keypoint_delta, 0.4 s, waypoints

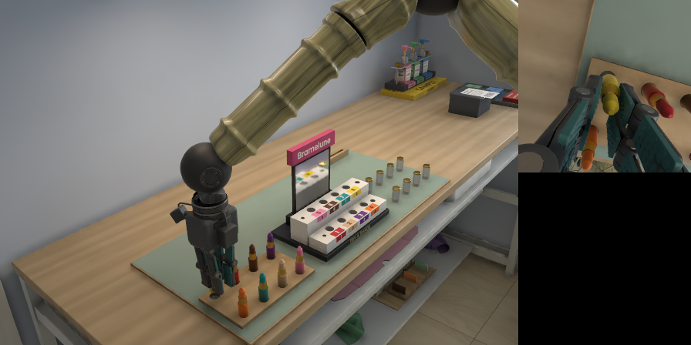R -105 591 758, 0 100 0, 69 0 72, 18. Base. Camera 1519, -2 44 90, 100 5 0

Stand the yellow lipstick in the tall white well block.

R533433533510499511486499486 B500500500
